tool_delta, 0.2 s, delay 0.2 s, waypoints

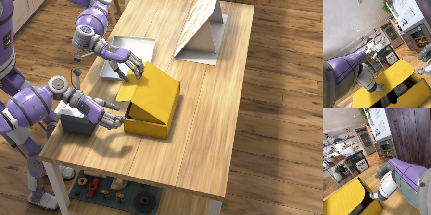R -139 964 885, 80 53 26, 37 -10 -93, 44, tips 15 16 124, 20 75 125, 4 75 125, -12 71 122. L -99 912 1020, 50 84 -22, -77 55 32, 44, tips 15 -18 124, 21 -76 125, 4 -76 125, -13 -77 122. Base. Camera 1088, 1 72 69, 100 -1 0

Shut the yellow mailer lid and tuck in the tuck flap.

R509521513533466464521t500490500i500511500m500511500r500516500 L500500500500500500501t500500500r500500499 B500500500
